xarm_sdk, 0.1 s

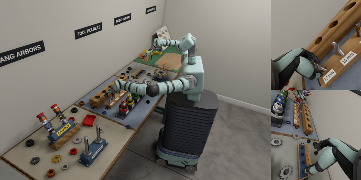R 480 -343 202, 0 0 -100, 87 49 0, 62, tips 13 2 105, 20 77 105, 6 77 105. L 690 290 73, 0 0 -100, -97 26 0, 26, tips 13 -20 104, 20 -59 106, 5 -59 105. Base. Camera 254 1501 1002, 15 -82 -55, -97 -22 6
right.set_servo_cartesian([480.0, -343.2, 201.8, 179.9, 0.1, 119.4])
right.set_gripper_position(657)
right.move_thumb(12.6, 1.8, 104.6)
right.move_index(19.7, 76.6, 105.5)
right.move_middle(5.5, 76.7, 105.2)
left.set_servo_cartesian([689.8, 289.8, 72.9, 180.0, -0.2, -105.1])
left.set_gripper_position(274)
left.move_thumb(13.0, -20.0, 104.1)
left.move_index(19.8, -58.5, 105.5)
left.move_middle(5.0, -58.6, 105.4)
base.move(0.0, 0.0, 0.0)

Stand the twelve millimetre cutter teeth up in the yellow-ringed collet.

right.set_servo_cartesian([480.3, -343.2, 201.7, 179.9, 0.1, 119.4])
right.set_gripper_position(662)
right.move_thumb(12.7, 1.2, 104.6)
right.move_index(19.6, 77.2, 105.3)
right.move_middle(5.6, 76.9, 105.2)
left.set_servo_cartesian([689.9, 290.0, 73.4, 180.0, -0.2, -105.1])
left.set_gripper_position(218)
left.move_thumb(13.0, -24.0, 104.1)
left.move_index(19.8, -52.5, 105.5)
left.move_middle(5.0, -53.6, 105.4)
base.move(-0.1, -0.1, 0.0)
